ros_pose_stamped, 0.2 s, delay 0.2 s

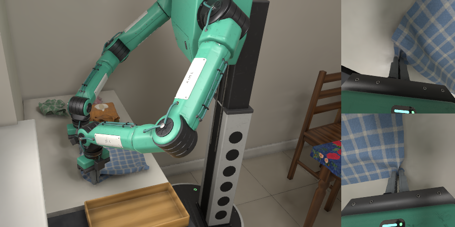R 541 18 796, 0 0 -100, 99 10 0, 6. L 499 222 794, -1 0 -100, -83 -56 1, 2. Base. Camera 501 1206 1633, -24 -84 -49, -97 23 7
right_pose: {position: {x: 0.5412, y: 0.0178, z: 0.7964}, orientation: {x: 0.669, y: 0.743, z: 0.001, w: 0.001}}
right_gripper: {position: 0.0063}
left_pose: {position: {x: 0.4989, y: 0.2221, z: 0.7942}, orientation: {x: 0.882, y: -0.471, z: -0.005, w: 0.002}}
left_gripper: {position: 0.0018}
base: {forward: 0.0000, left: 0.0000, turn_left: 0.000}

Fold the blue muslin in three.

right_pose: {position: {x: 0.5408, y: 0.0161, z: 0.8107}, orientation: {x: 0.666, y: 0.746, z: 0.002, w: 0.002}}
right_gripper: {position: 0.0044}
left_pose: {position: {x: 0.4994, y: 0.2225, z: 0.8083}, orientation: {x: 0.867, y: -0.498, z: -0.007, w: 0.001}}
left_gripper: {position: 0.0000}
